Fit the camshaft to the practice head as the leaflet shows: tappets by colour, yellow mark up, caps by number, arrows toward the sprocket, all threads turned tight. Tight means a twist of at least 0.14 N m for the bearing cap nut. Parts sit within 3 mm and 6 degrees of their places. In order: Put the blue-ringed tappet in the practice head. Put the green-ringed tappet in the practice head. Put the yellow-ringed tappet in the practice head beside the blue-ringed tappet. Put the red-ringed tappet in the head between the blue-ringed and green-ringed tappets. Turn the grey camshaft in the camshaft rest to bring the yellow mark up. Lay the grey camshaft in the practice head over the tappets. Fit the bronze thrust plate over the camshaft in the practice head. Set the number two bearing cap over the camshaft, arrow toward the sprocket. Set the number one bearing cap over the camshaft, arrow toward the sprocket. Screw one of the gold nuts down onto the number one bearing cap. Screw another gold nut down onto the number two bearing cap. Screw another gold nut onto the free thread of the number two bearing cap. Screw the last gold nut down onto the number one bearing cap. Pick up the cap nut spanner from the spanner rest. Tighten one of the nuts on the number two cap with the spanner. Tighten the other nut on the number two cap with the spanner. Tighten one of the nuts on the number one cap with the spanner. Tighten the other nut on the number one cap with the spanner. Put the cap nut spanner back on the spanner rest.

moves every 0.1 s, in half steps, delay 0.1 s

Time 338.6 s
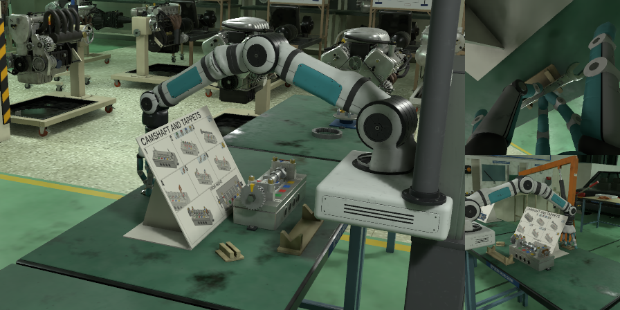C517 R445664706500600500406500535009t500487646i606466636m507511646r494511646l393465634e523557657

Ri498501502l506502504
Rm490482487l506502504
Ri498501501l506502504
R502482501l507502504
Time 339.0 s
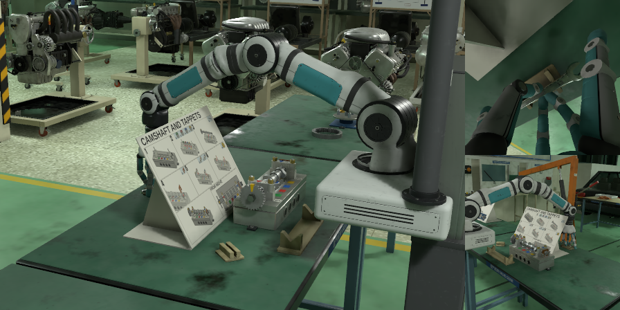C517 R445664706500600500406500535009t500487646i601467639m506511646r494510646l400468639e523557657

R504458501500502500500r509481487l507502504
R509424505500508500500
R515396510502520501500m491482487l505502502
R524378515502526501500
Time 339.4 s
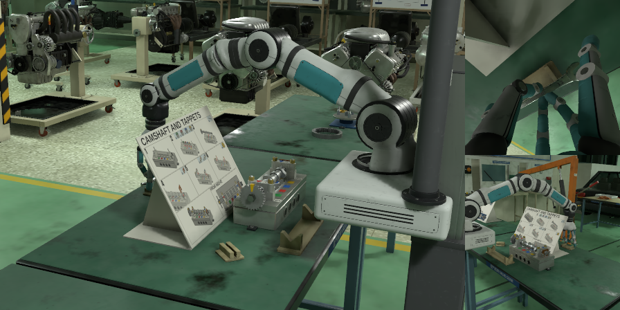C517 R445656707500600500407500537009t500487646i595469643m506511646r494510646l407470643e525552657

R528372517501526503500
R534372519501522503500
R539372516501516503500
R548376514502508505500
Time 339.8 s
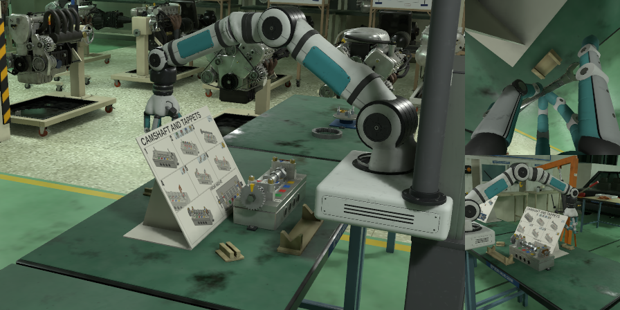C517 R450629710498600502415497553009t500487646i595470643m506511646r494510646l411471645e533538654

R557380513507502509500m492481487r508480486
R570388513512498513500
R581400511515496516500
R596420512519498518500
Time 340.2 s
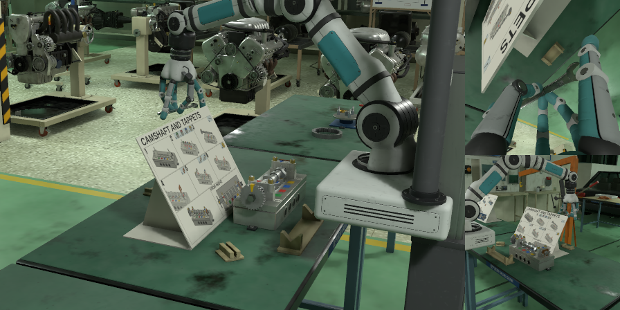C517 R462604713491599507418488555009t500487646i595470643m506510646r494510646l411471645e548522648

R615448513519500518500
R625478514517498513500
R627508513512492502500
R623534514505484491500
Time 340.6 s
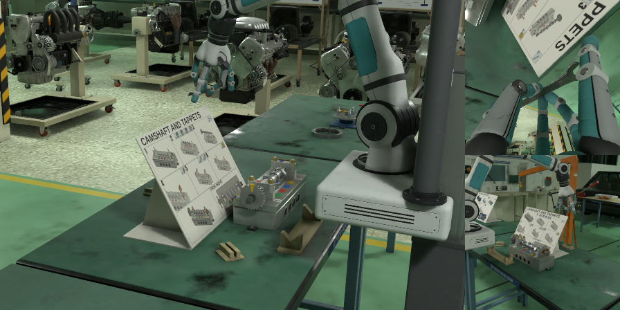C517 R485592717478595520419471551009t500487646i595470643m506510646r494510646l411471645e570507636

R617554512500476483500
R614564510493472478500m493481488r508480486
R612568508484470475500
R609570504482468474500
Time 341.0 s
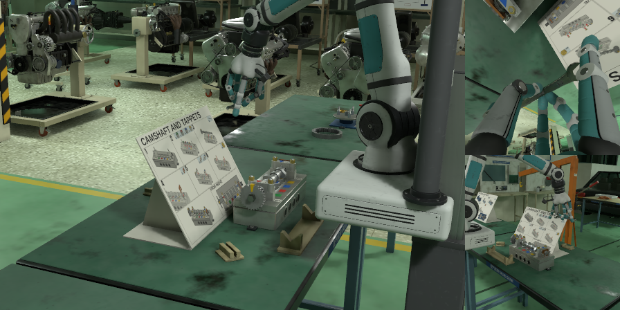C517 R510603719484597518410478537009t500487646i595470643m507510646r494510646l411471645e578504633

R606574501484468479500
R605576498487468484500
R601576497490470488500
R581572496493476491500m494481487r507479486
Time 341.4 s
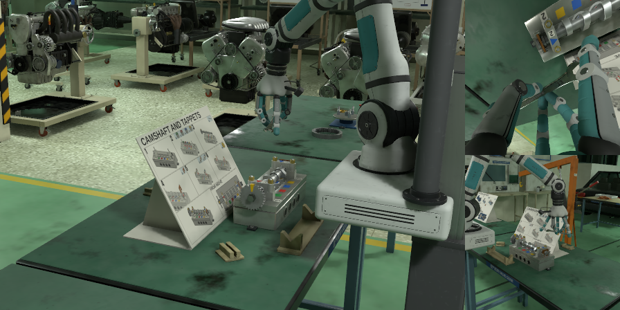C517 R533619719496600504401495516009t500487646i595470643m507510646r494510646l411471645e579506640

R548564497498486495500
R520546499499494497500
R507522498
hold
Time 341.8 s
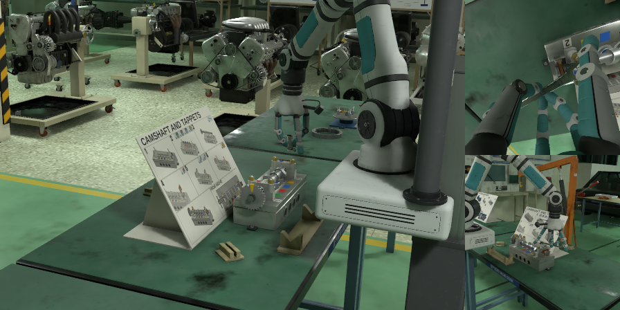C517 R545633719500600499400500504009t500487647i595470643m507510645r494510646l411471645e579508646

hold
hold
Rt500526482m495481488r506480486
hold
hold
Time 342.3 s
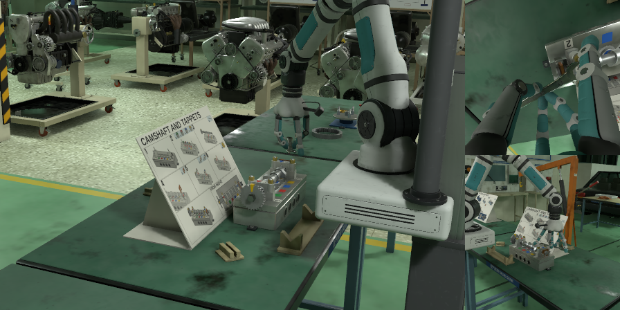C517 R545633719500600500400500504009t500487647i595470643m507510645r494510646l411471645e579508646

R501498498
hold
hold
R499510502
R500520504502502501500m495481489r505480487
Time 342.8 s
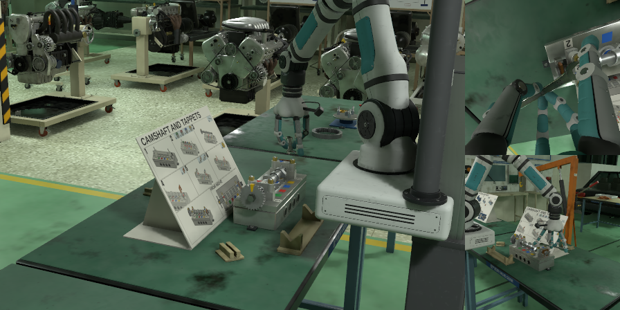C517 R545633719500600500400500504009t500486647i595470643m507510645r494509645l411471645e579508646

R501522503
R503516499
R505510493
R505504491
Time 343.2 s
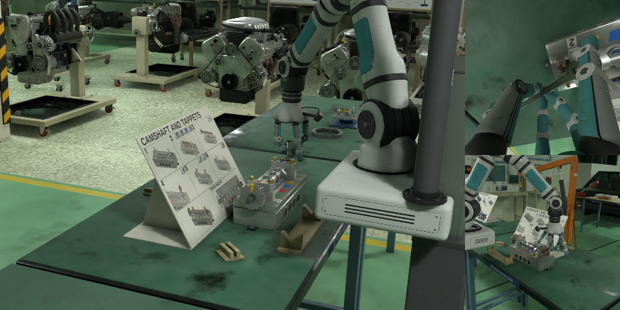C517 R545638719500600500400500505009t500486647i595470643m507510646r494509645l411471645e578509648

R505500491500506500500
R503500493500508500500
R500498494500496500500
R496498494500484500500
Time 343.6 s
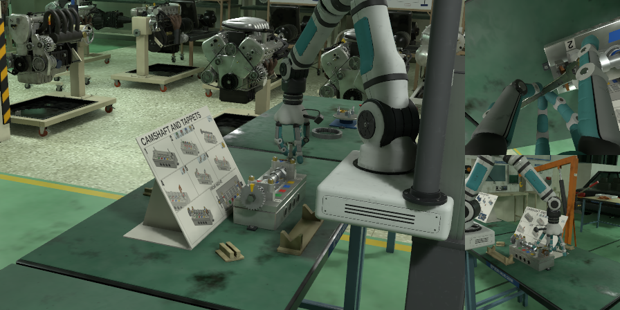C517 R546639718500600500400500508009t500486647i595470643m507510646r493509645l411471645e578509648

R498498493500494500500
R503500491500510500500t500526481m497481489r505480488
R506500489498508499500
R505500487498498499500
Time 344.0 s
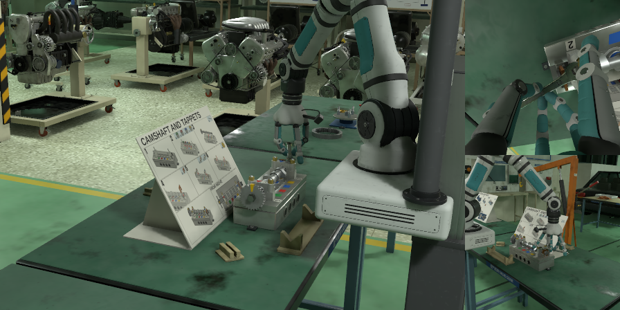C517 R545639718500600501400500505009t500486647i595470643m507510646r493510646l411471645e578509647

hold
hold
hold
R499496502
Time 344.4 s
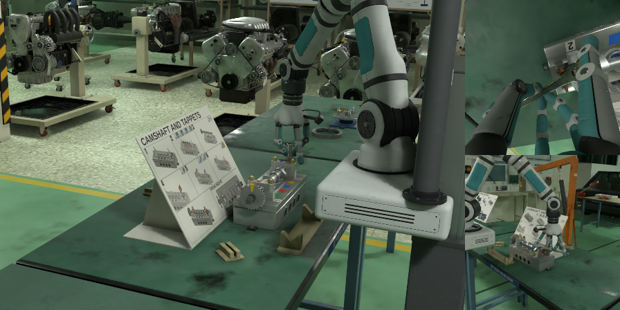C517 R546639718500600501400500504009t500487646i595470643m506510646r492510646l411471645e578509647

R498490512
R498474510
R500464500
R501472496
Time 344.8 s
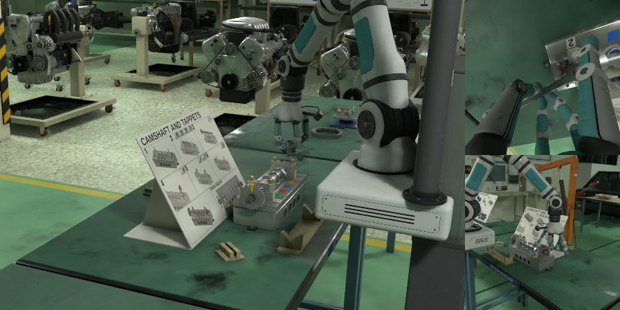C517 R545636719500600500400500505009t500487647i595470643m506510646r492509646l411471645e578509648

Rm499481490r506480487
hold
R503498499
R503498499
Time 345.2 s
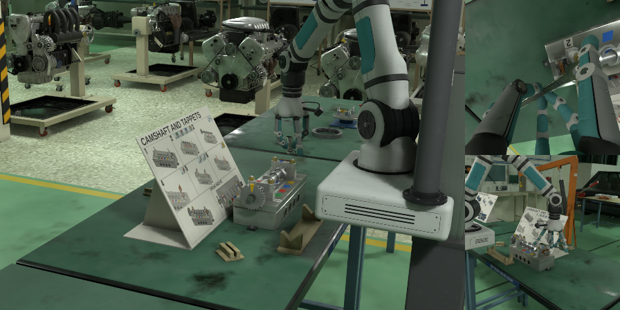C517 R545633719500600500400500505009t500487647i595470643m507510646r493510646l411471645e579508646

R504510500500506500500
R506520500500510500500
R506522500
R505516498
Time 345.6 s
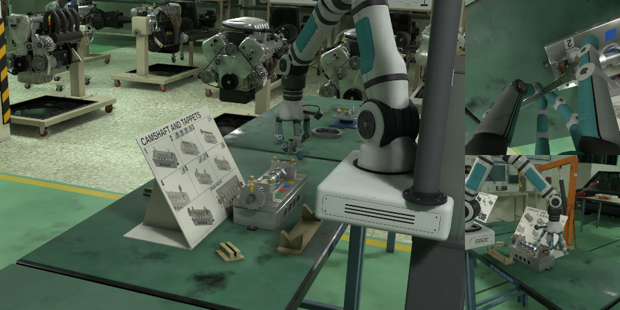C517 R546636719500600500400500509009t500487647i595470643m507510646r493510646l411471645e578509647

R505510493
R503504491500502500500
R503500493500506500500
R503498493500508500500
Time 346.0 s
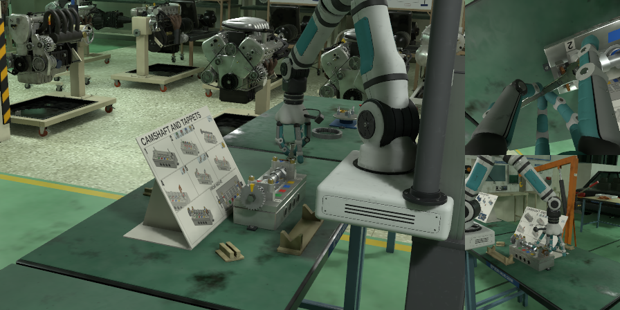C517 R547639718500600500401500510009t500487647i595470643m507510646r493510646l411471645e578509648

R500498496500496500500
R497498497500484500500
R500498496500494500500
R505498493502510501500
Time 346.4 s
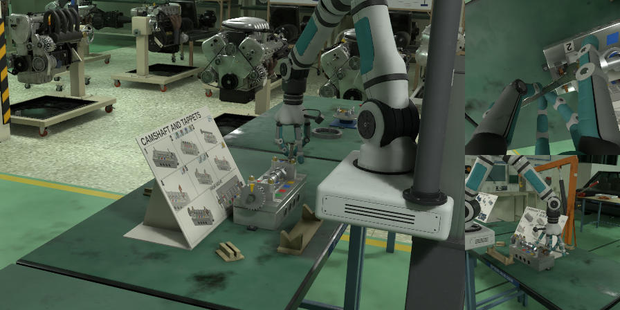C517 R546639717500600500400500506009t500487647i595470643m507510646r493510646l411471645e578509648

R505500493
R503502493499500502500
hold
R501500496500498500500
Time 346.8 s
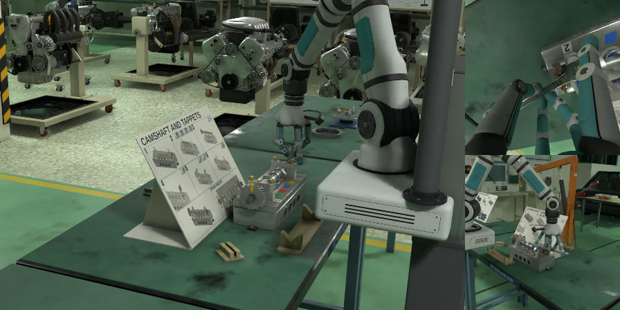C517 R547639716500600500401500510009t500487647i595470643m507510646r493510646l411471645e578508647

Rt499527480m499481490r504479487
hold
hold
R503498493
R504498489500502500500
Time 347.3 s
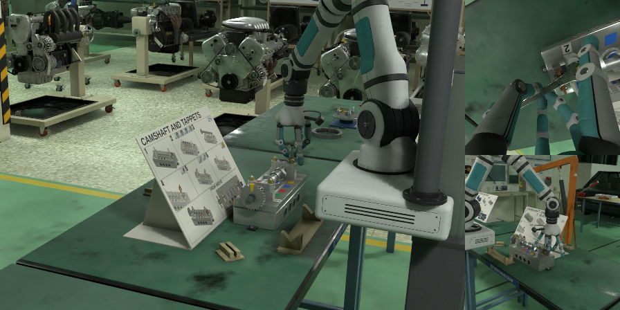C517 R547639716500600500400500510009t500487646i595470643m507510646r493510646l411471645e578508647

R512498490500516500500
R520498492500530500500
R524498492500538500500
R524498492500538500500
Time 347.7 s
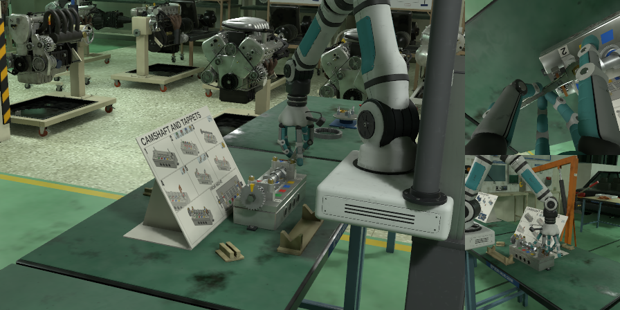C517 R549639714500600500403500524009t500487646i595470643m507510646r493510646l411471645e579508645

R523498489500538500500
R521498489500538500500
R522500487500540500500
R523500485499540502500
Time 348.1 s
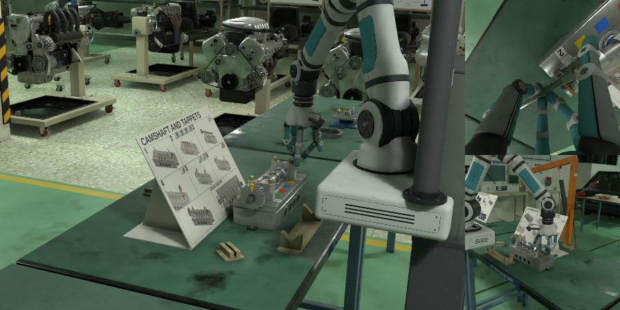C517 R554639713500600501414500550009t500487646i595470643m507510646r493510646l411471645e581507644

R521498482497538501500
R520498482498538499500
R518500479500540500500
R519500477500540500500
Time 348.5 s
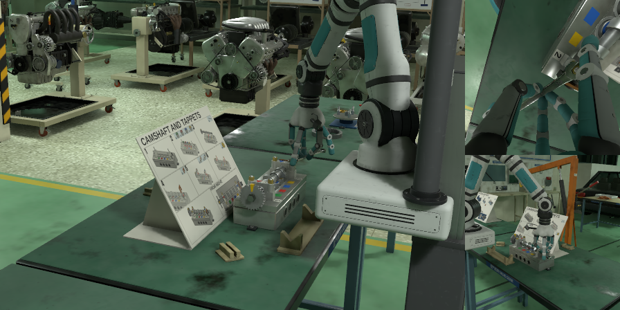C517 R558639711500600500432500573010t500487646i595470643m507510646r493511646l411471645e583506642

R517498477498538499500
R515498476498538499500
R514500473498540499500
R512500473498538499500
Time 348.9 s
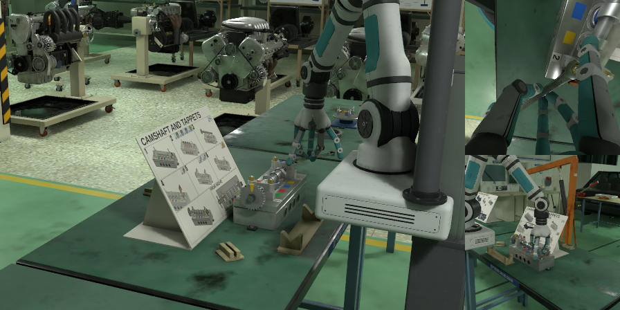C517 R561639707500600501455499589010t500488646i595470643m508511646r493511646l411471645e585505639

R508500478498524499500
hold
hold
hold
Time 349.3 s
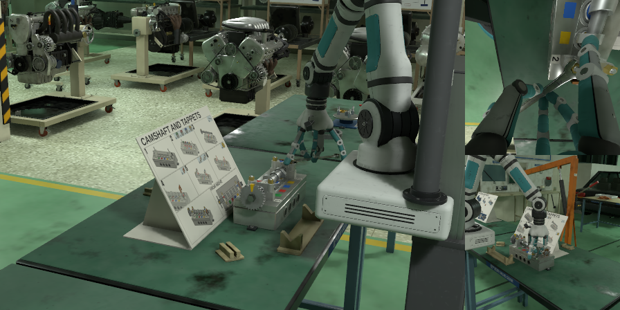C517 R562639705500600501468499595010t500488645i595470643m508511647r494512646l411471645e585504637

R500498496498490499500
R500498500498484499500t499525481r503476486
R505500504500488500500t499524483m498480489
R511500506
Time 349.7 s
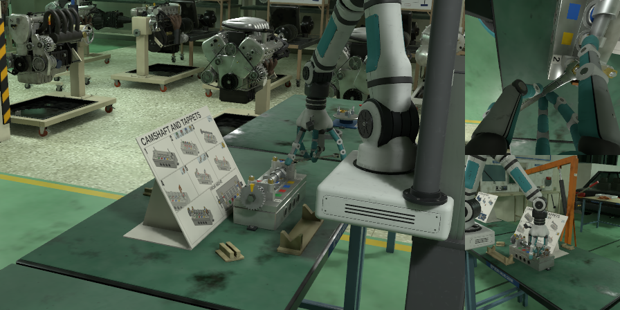C517 R562639706500600500462500592010t500488646i595470643m508511647r493511646l411471645e585504637

R517498511
R522498515
R523498513t500525482m495481488r501477487
R518494509
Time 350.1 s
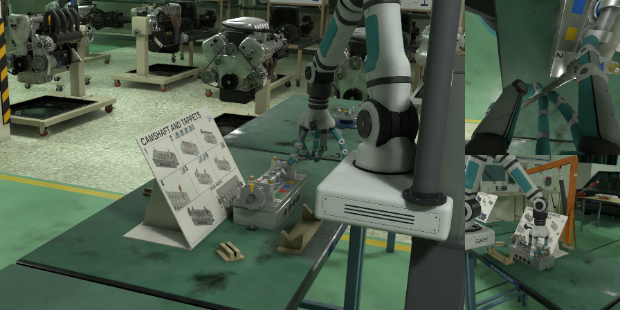C517 R564639708500600500461499592010t500487646i595470643m509510647r494510646l411471645e586505638

R507474505500498500500
R496450505502494501500
R474436514512476502500
R448436525522456504500
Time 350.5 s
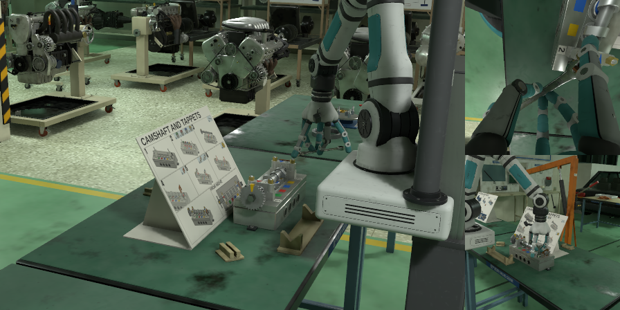C517 R565632709499600502458498591009t500487646i595470643m509510646r494510646l411471645e587504635

R425454536521436501500
R410478546511422498500
R412506548493424491500
R424524544479434488500
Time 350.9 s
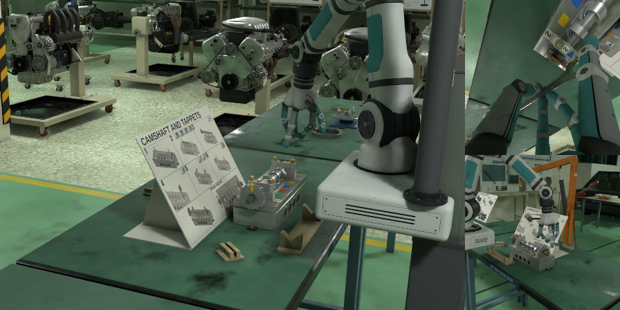C517 R548624718496599511420490559009t500487646i595470643m509510646r494510646l411471645e585503633

R451542529482458491500
R479546511493482497500
R498530499m496482489r500478487
R503508497
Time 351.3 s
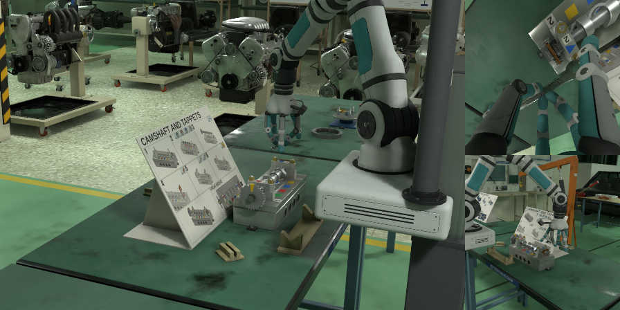C517 R539633723500600500407500536009t500487646i595470643m509510646r494510646l411471645e576510649

hold
hold
R499508504500500500500
R498516506500498500500
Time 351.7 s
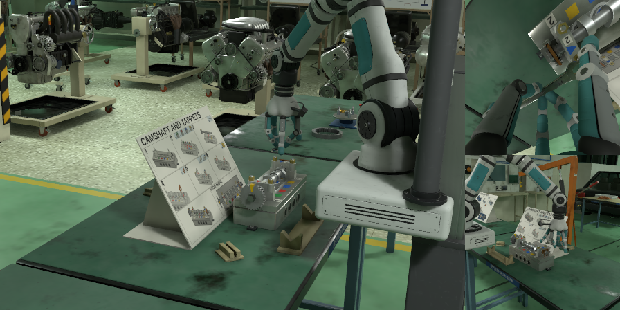C517 R539634723500600500407500537009t500487646i595470643m508510646r493510645l411471645e576510649

R499520504
R502516501
R502510494
R503504491
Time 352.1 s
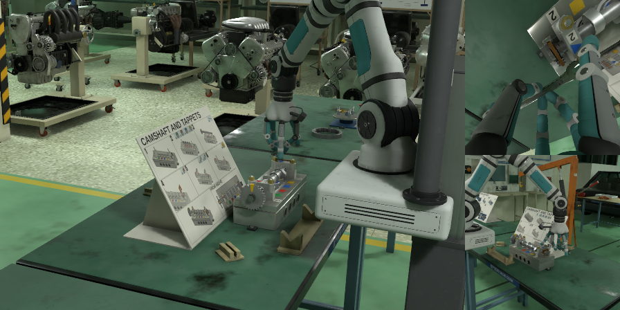C517 R539638724500600500407500536009t500487646i595470643m508510646r493510645l411471645e574512652

R503500491500506500500
R503498493500508500500
R498498493500496500500
R496498494500484500500
